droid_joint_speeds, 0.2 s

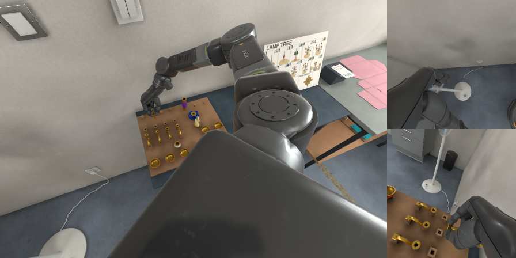R joints 73 61 -103 75 135 -47 -61, 451 -331 113, -20 15 -97, 60 80 0, 0, tips 15 37 123, 16 58 125, 6 44 63, -10 43 56, -22 41 51. L joints 102 44 -57 94 84 -115 46, 445 242 541, -26 0 -97, -97 0 26, 96, tips 15 12 123, 21 -106 124, 4 -106 125, -13 -107 122, -28 -104 102. Torso joints 381. Base. Head -55 57. Camera 34 -58 700, 31 -45 -84, -82 -58 0

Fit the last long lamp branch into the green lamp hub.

[0.53, 0.64, -0.26, 0.70, -0.43, 0.37, 1.02, 1.00, 0.000, 0.000, 0.000, 0.000, 0.000, 0.000, 0.000, 0.000, 0.000, 0.000, 0.000, 0.000, 0.000, 0.000, 0.000, -0.01, 0.01, 0.00, 0.01, 0.00, 0.01, 0.00, 0.00, 0.000, 0.000, 0.000, 0.000, 0.000, 0.000, 0.000, 0.000, 0.000, 0.000, 0.000, 0.000, 0.000, 0.000, 0.000, 0.005, 0.000, 0.000, 0.00, 0.00, 0.00]
